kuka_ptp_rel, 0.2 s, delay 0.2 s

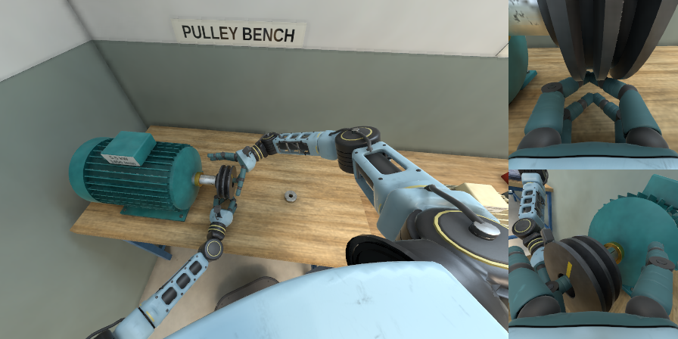R joints 70 35 -105 61 -3 68 133, 504 -57 988, -18 96 -20, 92 23 30, 112, tips 19 -93 114, 19 80 125, -19 81 123, -19 -14 124. L joints 11 15 -63 78 82 28 30, 487 -62 866, 85 -52 -10, -52 -85 -1, 0, tips 18 1 129, 19 -9 131, -19 -5 130, -19 5 130. Torso joints 791. Base. Head -22 52. Camera 129 -30 1483, 57 -23 -79, -38 -93 0

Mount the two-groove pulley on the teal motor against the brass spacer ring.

R: PTP_REL {A1 -0.08, A2 -0.71, A3 0.09, A4 -0.91, A5 0.06, A6 0.22, A7 0.10}
L: PTP_REL {A1 0.15, A2 0.26, A3 0.20, A4 0.08, A5 0.21, A6 -0.38, A7 0.27}
L: GRIP(0.1)
